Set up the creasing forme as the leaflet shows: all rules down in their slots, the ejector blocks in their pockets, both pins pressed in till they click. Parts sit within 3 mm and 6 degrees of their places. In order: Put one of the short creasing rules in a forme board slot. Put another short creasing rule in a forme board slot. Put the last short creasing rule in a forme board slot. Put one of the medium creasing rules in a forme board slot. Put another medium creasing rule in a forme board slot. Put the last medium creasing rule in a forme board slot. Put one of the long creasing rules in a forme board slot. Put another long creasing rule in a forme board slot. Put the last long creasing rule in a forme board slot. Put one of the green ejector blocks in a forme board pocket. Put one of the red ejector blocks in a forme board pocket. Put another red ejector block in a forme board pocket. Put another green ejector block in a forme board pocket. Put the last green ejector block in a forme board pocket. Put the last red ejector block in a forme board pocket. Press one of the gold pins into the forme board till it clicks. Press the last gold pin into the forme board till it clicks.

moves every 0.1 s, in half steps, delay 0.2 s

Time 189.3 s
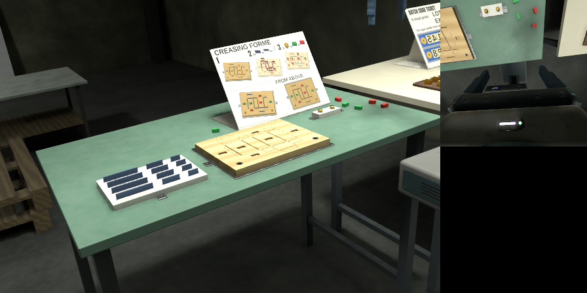C522 R623544588500600500589500545110e645479503

hold
B500500503
B500500512
B500500526
R499500499 B500500540
B500500551
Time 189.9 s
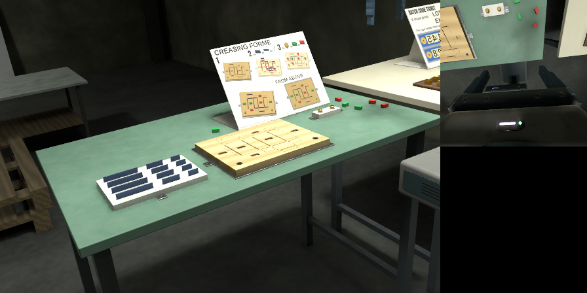C522 R620544587500600500588500548110e644479502

R499500499 B500500560
B500500568
R499500499 B500500573
B500500577
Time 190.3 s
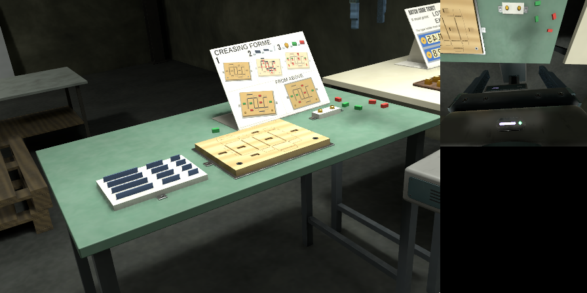C522 R601544577500600500578500562110e640479498

B500500579
B500500580
B500500577
B500500572
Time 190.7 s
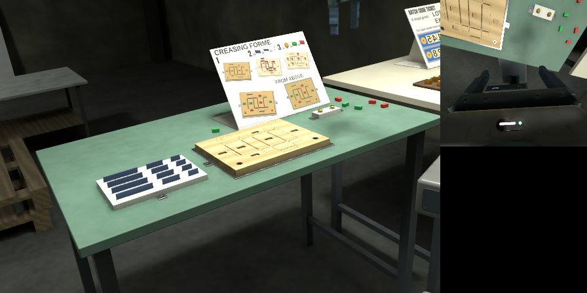C522 R580544559500600500562500579110e635479491

B500500564
B500500555
B500500545
B500500534
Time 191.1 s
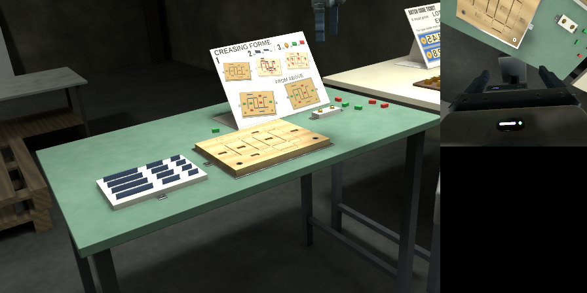C522 R565544541500600500546500589110e633479485

R500500503 B500500521
B501500509
R502500504 B506500508
R501500501 B515500519
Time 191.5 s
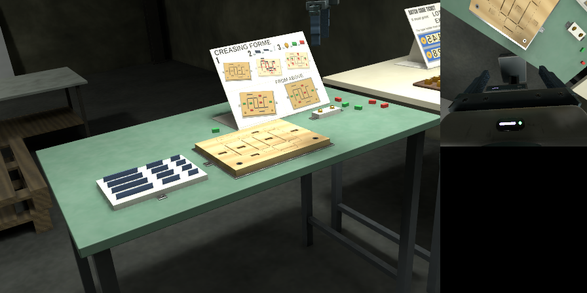C522 R561544534500600500539500592110e632479483

B527501535
R494502497 B537502549
B546502560
B552503567
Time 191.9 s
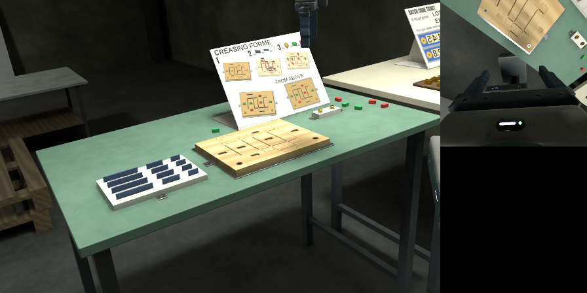C522 R547544528499600500531500595110e622479483

R499500499 B557504573
B559504576
B558504573
B555504570
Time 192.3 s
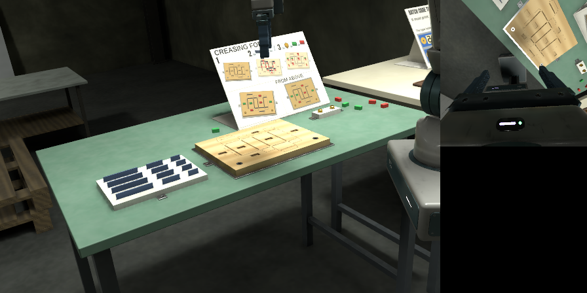C522 R516544508499600500510500600110e599479481

B550503564
B543503554
B534502542
R503498503 B523501529
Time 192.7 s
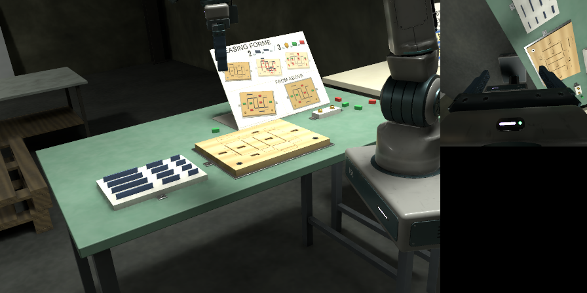C522 R491545485500600500491500600110e579479474

B512501513
R503498506
hold
hold
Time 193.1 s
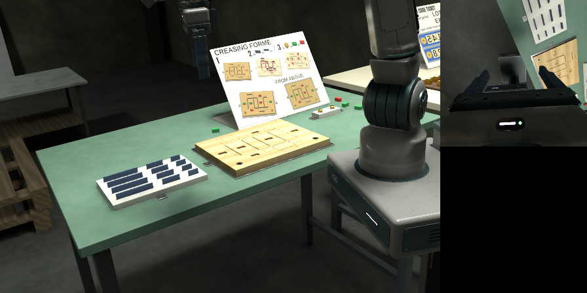C522 R485544478500600500485500599110e573479472

hold
R499502501500500500460 B500500500
R493510516500496500460
R485522530500490500460
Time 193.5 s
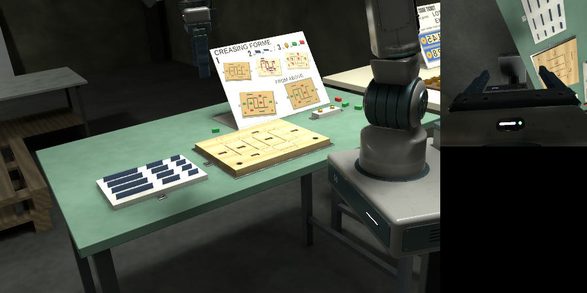C522 R486544479499600500485500599101e573479472

R475542550500488500460
R468558563500488500460
R466572569500488500484
R467580568500488500500
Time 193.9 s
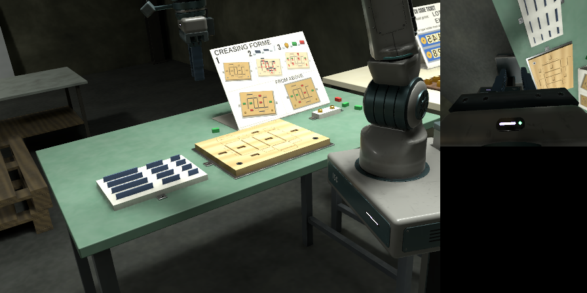C522 R481553488500600500477500597021e566482469

R468588563500488500500
R471592558500488500500
R475596550500488500500e432532497
R479600543500488503500e435534499
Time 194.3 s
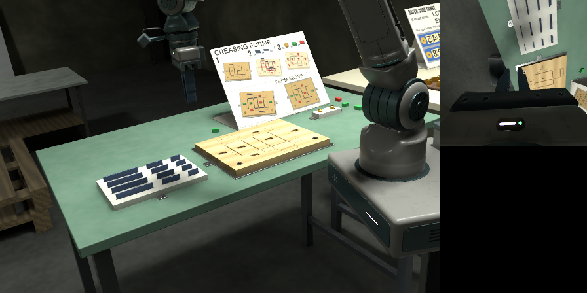C522 R474571502501600500469501595016e550487467

R484604535500488503500e439536504
R487606529501488501500
R491604522500488500500
R493598513500488500500
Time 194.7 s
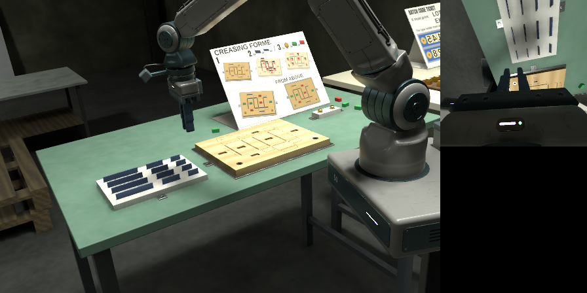C522 R470593510500600500460500592016e537495468

R496578507500488500500
R500554503501488501500
R500526500
R500510500
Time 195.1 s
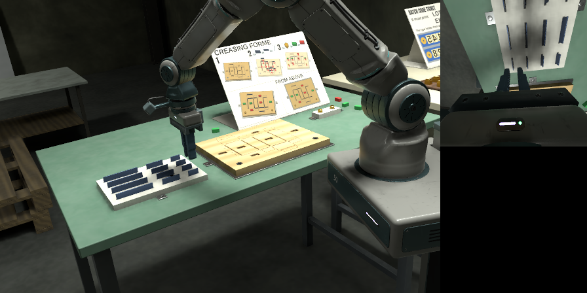C522 R469610512501600500452500588016e528502470

hold
hold
hold
hold
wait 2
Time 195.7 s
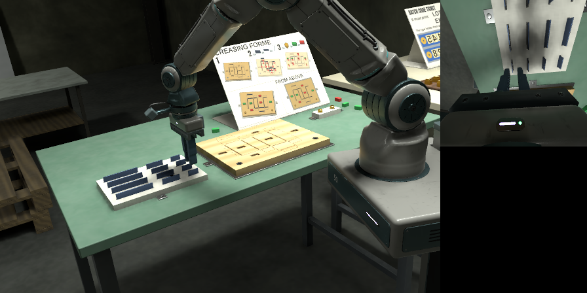C522 R469611512500600500451500587016e528502470

hold
R503504497499498501500
R504510496
R504516496
R501522499
R500522500
R499518501
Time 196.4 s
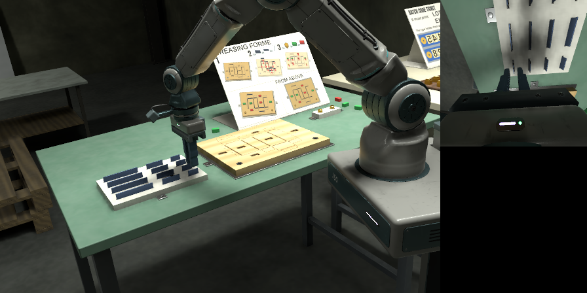C522 R470614511499600500451500587016e527503471

R500512500e493508493
R500506500
hold
R500500500
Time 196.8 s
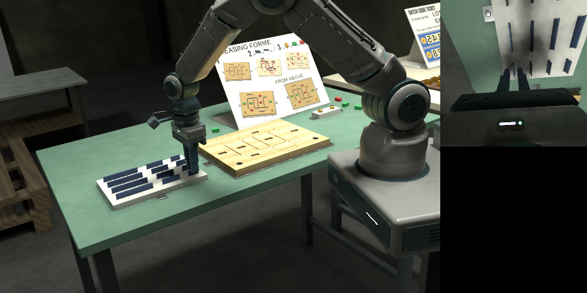C522 R470617511499600500451500587016e525504470

hold
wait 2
R501500501500500500484
hold
hold
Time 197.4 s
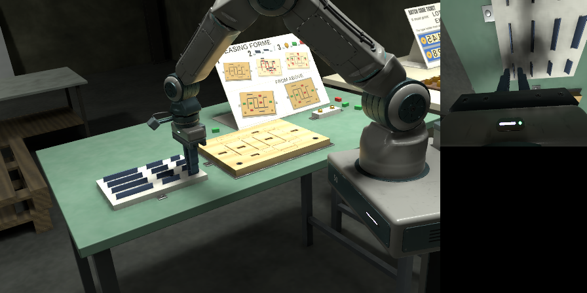C522 R470618511499600500451500587016e525504470

hold
R500496500
R500484500
R501468501
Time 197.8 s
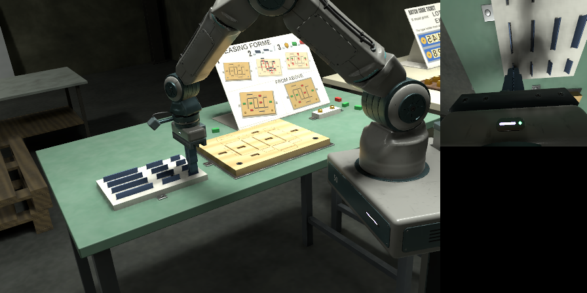C522 R470618511499600500451500587001e525504470

R513456507
R527452517
R554458534
R574468544
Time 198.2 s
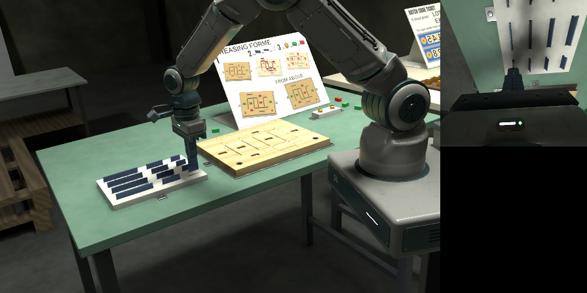C522 R472610512499600500451500587001e531499471

R587478551
R588484552e545468523
R588492555
R588498552
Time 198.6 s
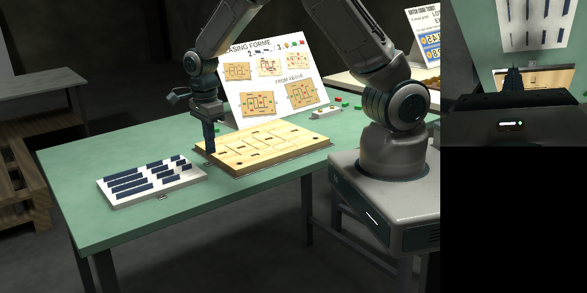C522 R488604521499600500451500587001e541491476

R588502555
R588506552
R582512549
R575518546
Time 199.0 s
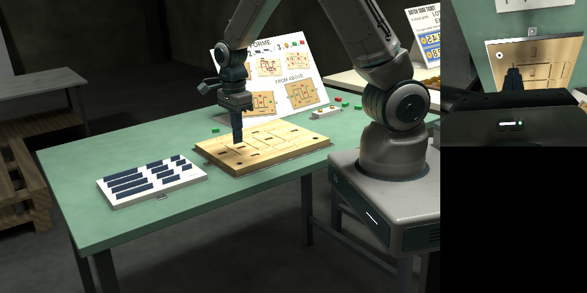C522 R507604533499600500451500587001e549487483

R554524534
R532526519
R513518507
R504508501
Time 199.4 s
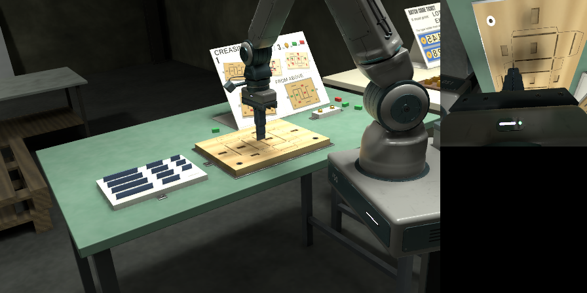C522 R521608541499600500451500587001e550486489

R500502500
hold
hold
hold
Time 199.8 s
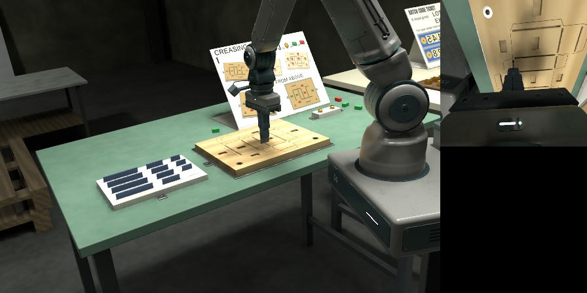C522 R521610541500600500451500587001e550487489

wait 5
R503514500
R504526501e479512505
R501524501
R500518500
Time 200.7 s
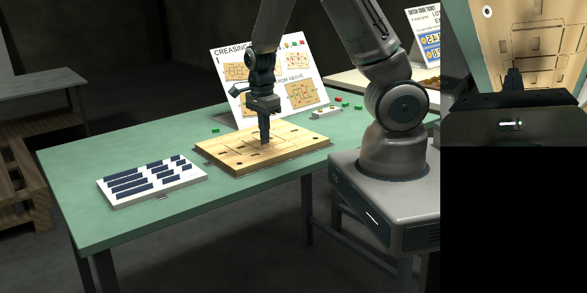C522 R522613542499600500451500587001e548488490

R501520499
R500524500
R500518500
R500510500500500500515
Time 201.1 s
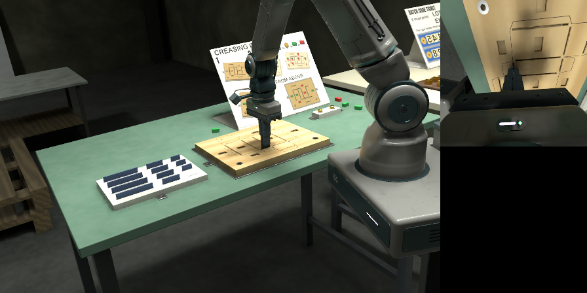C522 R522617541500600500451500587001e544490492

hold
hold
hold
hold
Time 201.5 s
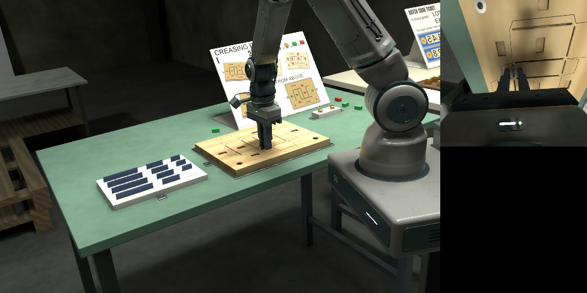C522 R522619542500600500451500587016e543491492

hold
R499484499
R490468496
R464458486
R435460475
R415470468
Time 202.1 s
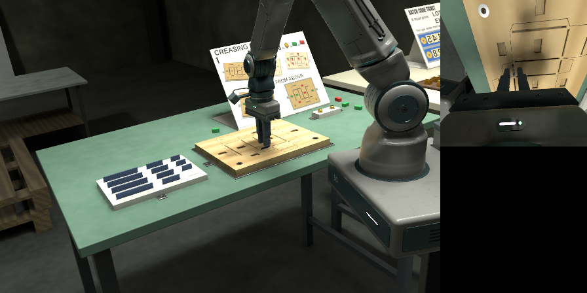C522 R519613540499600500451500587016e546489489

R408480464e470514464
R404488462e462522465
R401494460e459526470
R402498461e457528473
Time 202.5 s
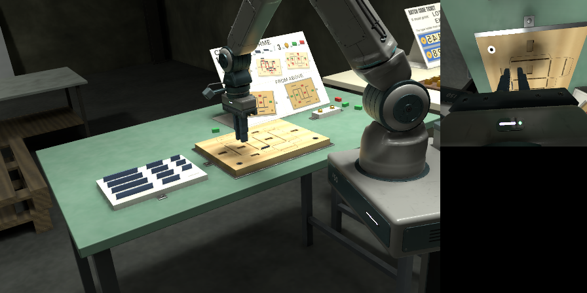C522 R500608533500600500451500587016e541491481

R401502462
R401510462
R405516464
R421524470
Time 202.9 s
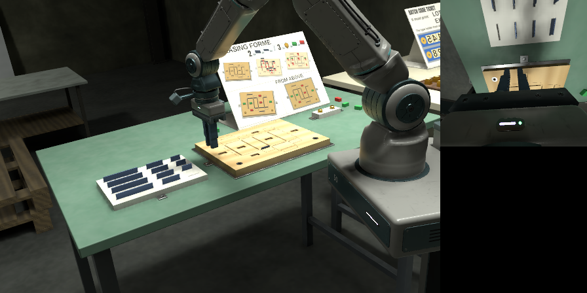C522 R478608525500600500451500587016e531499476

R440532477
R466534487
R488532495
R500520500
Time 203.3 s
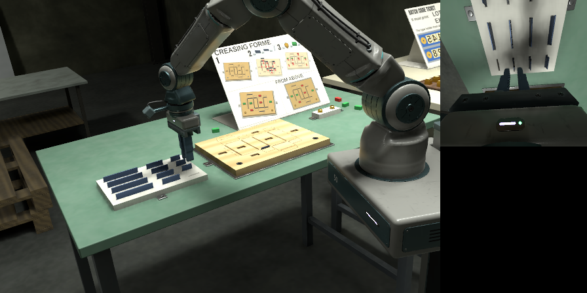C522 R465615520500600500451500587016e522507475

R503510500e496506493
R500504500501500501500e498502493
Re500500497
hold
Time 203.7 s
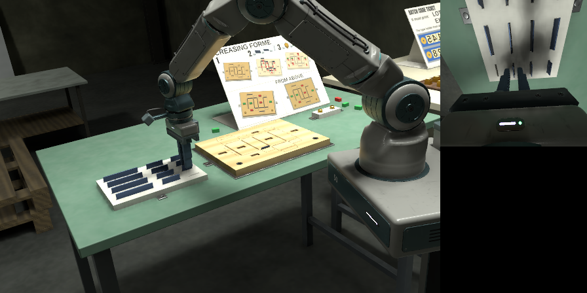C522 R465618520499600500451500587016e521508474

hold
hold
R500498500500500500484
hold
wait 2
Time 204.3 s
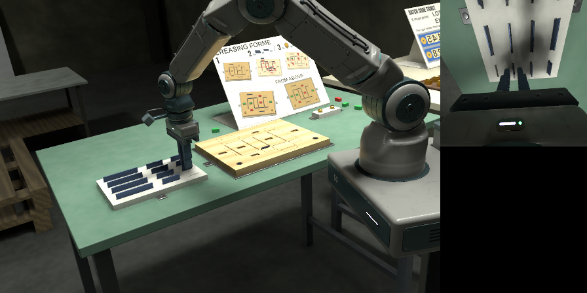C522 R465617520499600500451499587016e521508474

hold
hold
hold
hold
R500492500
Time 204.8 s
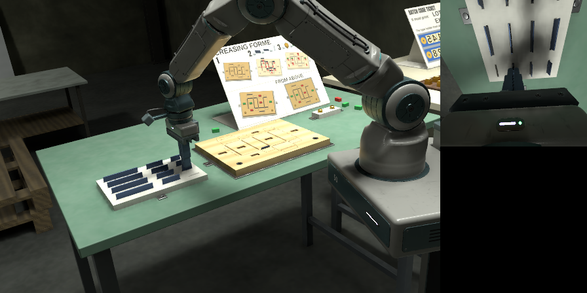C522 R465617520499600500451499587001e521508474

R500476500
R509464503
R524460509
R546464521
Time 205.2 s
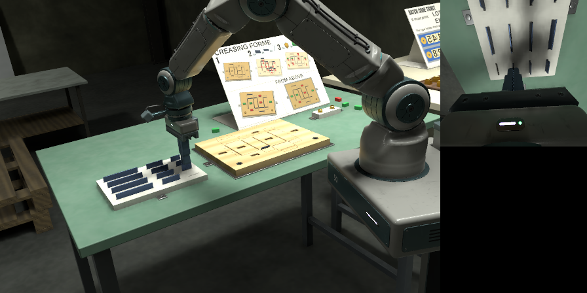C522 R465613520499600501451499587001e523506474

R572470531
R591478541e550458517
R596484543e549462518
R596490543e547466522
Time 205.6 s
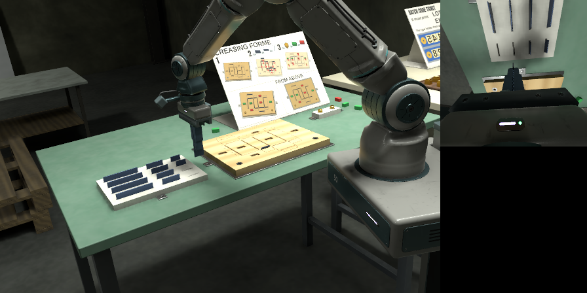C522 R479607526499600500451499587001e532497477

R596492543e548468525
R599494543e546470527
R599498543e543474527
R599500543e542478528
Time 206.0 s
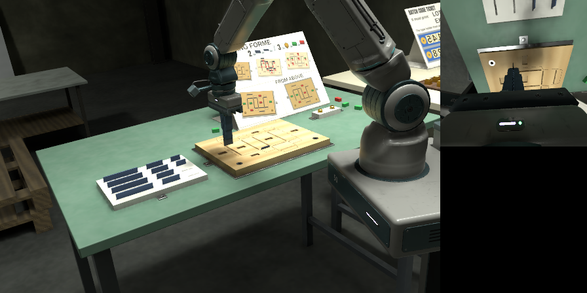C522 R500605535499600500451499587001e543490482

R598502542e539482528
R596504543e536486528
R596508543e532490530
R595512542e525492532
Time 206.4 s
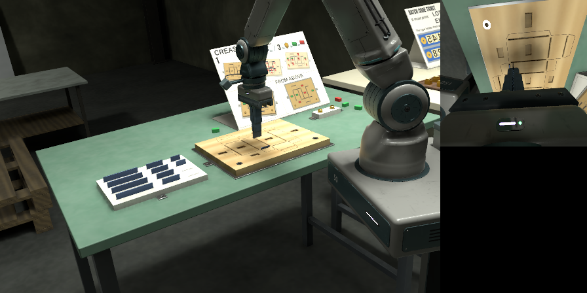C522 R521606544499600500451499587001e552486488

R592514539e517496532
R573520533500500500500
R549524521
R526520510
